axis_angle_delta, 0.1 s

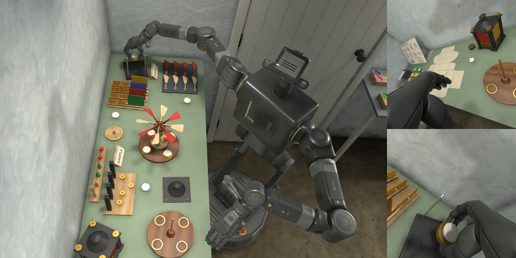R 92 -855 122, 0 0 -100, 73 -68 0, 43, tips 15 16 124, 24 74 125, 6 74 125, -10 43 56, -22 42 51. L 483 203 287, 0 0 -100, -100 0 0, 96, tips 15 12 123, 21 -106 124, 4 -106 125, -13 -107 122, -28 -104 102. Base. Camera 933 370 1521, -45 -37 -81, -74 67 10

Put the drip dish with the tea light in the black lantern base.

right position: 0.0 0.0 -3.7; rotation: -0.96 0.19 -0.22 0.1; gripper: 2.8; thumb: 0.1 1.2 -0.2; index: -0.1 -0.7 -0.1; middle: 0.0 -0.7 -0.2; ring: 0.0 -0.1 0.0; little: 0.1 -0.1 0.1
left position: 0.0 0.1 0.0; rotation: -0.82 0.58 -0.01 0.1
base: 0.0 0.0 0.0
